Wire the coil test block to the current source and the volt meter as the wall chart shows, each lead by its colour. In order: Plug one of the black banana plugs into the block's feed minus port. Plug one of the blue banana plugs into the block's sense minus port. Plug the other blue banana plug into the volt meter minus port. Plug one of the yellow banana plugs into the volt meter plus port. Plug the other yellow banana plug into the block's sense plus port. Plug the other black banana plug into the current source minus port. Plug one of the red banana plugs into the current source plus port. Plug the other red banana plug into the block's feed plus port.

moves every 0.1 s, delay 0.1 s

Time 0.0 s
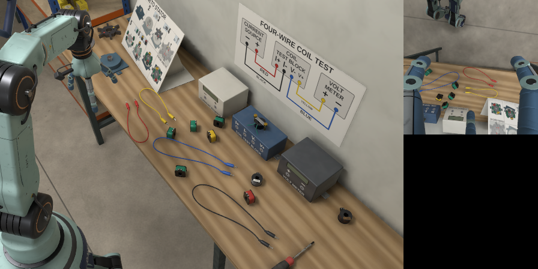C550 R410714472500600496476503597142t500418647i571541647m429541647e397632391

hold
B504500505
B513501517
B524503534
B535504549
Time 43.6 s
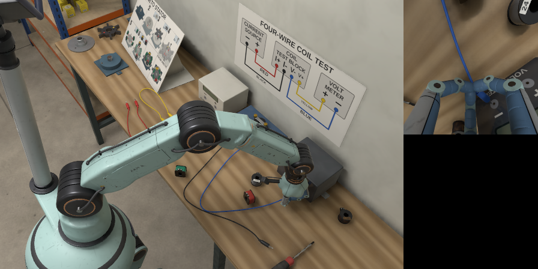C550 R573786414507600505559492580000t500498634i509507633m492504632e496676402

R504501502
R505503502t500515486i480487483m517491484
R505502502t500516485i480487482m518491483
R504501503500501500500i479486481m518490482
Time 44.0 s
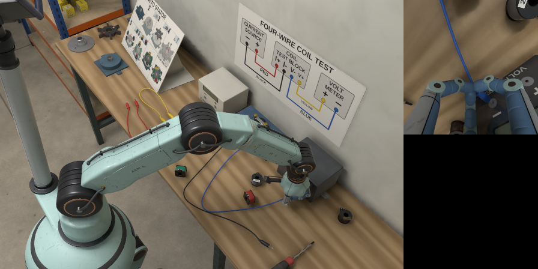C550 R575787415507600505560492580000t500498634i509507633m492504632e497678402

R504500503501506500500t500517485
R505499504501512500500t500517484i478486480m519490481
R506498504501515500500t500518483i478486479m519490480
R505499504501514500500t500517484i478486480m519490481
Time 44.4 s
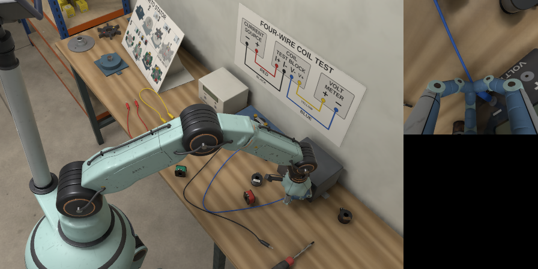C550 R576787416507600505566491574000t500498634i509507633m493503633e498680403

R509498506501509500500m519490480
R512497508t500518483i477486479
R514498510t500520482i477487478m520491478
R515499511m520491478
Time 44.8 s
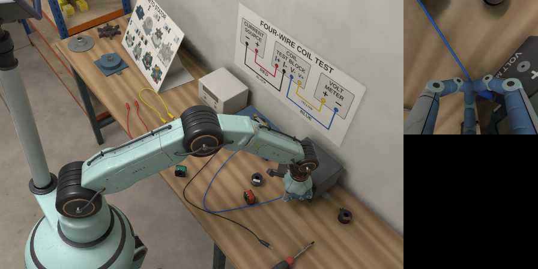C550 R577786417506600505576492564000t500496634i509505633m493501633e499682403

R513499508i476487477m521491477
Rt500523481i476488476
R512499507t500524480i475488475m522492475
Rm522492475
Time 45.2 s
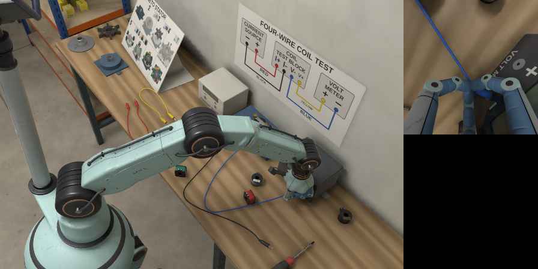C550 R578786418506600505576492564000t500494634i509503633m493500633e499683404

R511499506t500525479i474488474m523491474
R507499504i474487473m523491473
R503499501t500526478i473487472m524491472
R502500499t500526477i473487471m524490471
R501500499
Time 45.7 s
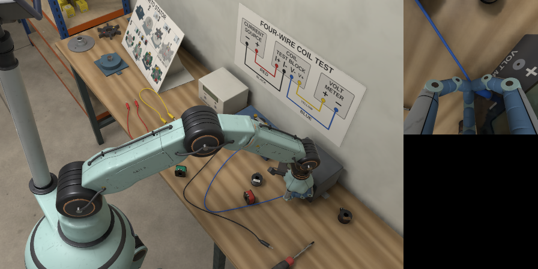C550 R578786418507600506576491564000t500495634i509504633m493500633e499682404

Rt500517484i478489479m518493479
R502500500t500502493i491495492m506499492
Rt500491498i502501499m496505499
Rt500489499i503503500m495506500
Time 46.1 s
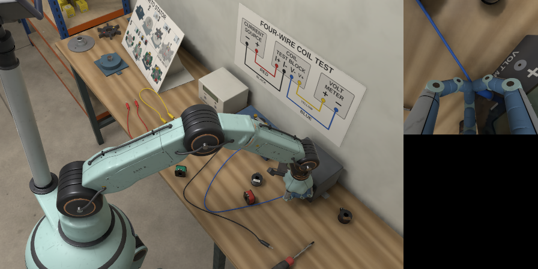C550 R578786417507600506576491565000t500496634i509505633m493501633e498681403

Rt500490500
Rt500493500i501504500
Rt500499500i501503500
R500499500i502503500m498501500
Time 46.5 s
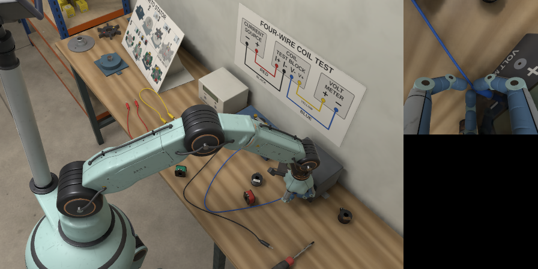C550 R578786417507600506576491564012t500485633i512507633m489506633e498681403

R498495499
R496490498
R491482499500501500500i500499500
R484475501500502500500
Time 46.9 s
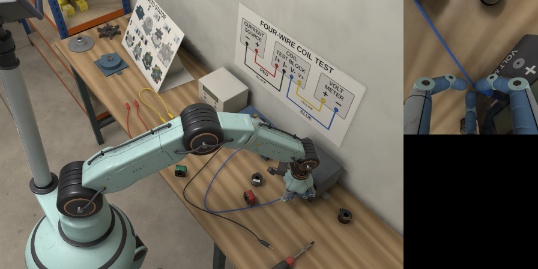C550 R577784417507600506576491564015t500485633i514510633m487508633e497679403

R475475509500504500500
R468480518499506501500t500494500i504502500m495503500
R462489528499508501500i504502500
R456495537500511501500m496502500
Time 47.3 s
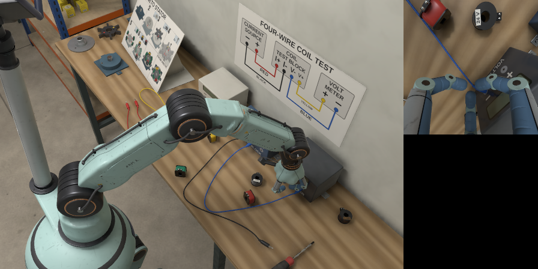C550 R568774421508600505580491560017t500484633i514509632m486508633e489667405

R454499540500511502500t500499500
R454500540500511502500
R453500540500512502500
R453500541500512502500
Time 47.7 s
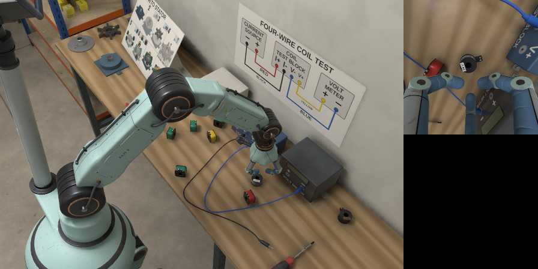C550 R548773437507600503589492546025t500479633i518510632m482510633e478657413

R453500541500511502500
R454500540500511502500
R454500540500511502500
R454500541500511501500
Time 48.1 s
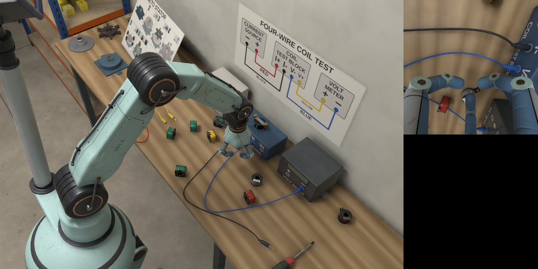C550 R530773453506600501595494532025t500480633i518510632m482510633e468652420

R453500541500512501500
R453500541500512502500
R454500540501512502500
R453501541501512502500
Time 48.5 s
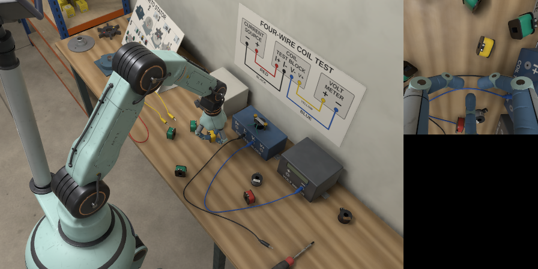C550 R507773473505600500599495513025t500480633i518510632m482510633e460651427

R453501541501511502500
R454500540500511502500
R454499541501512502500
R453500540501512502500
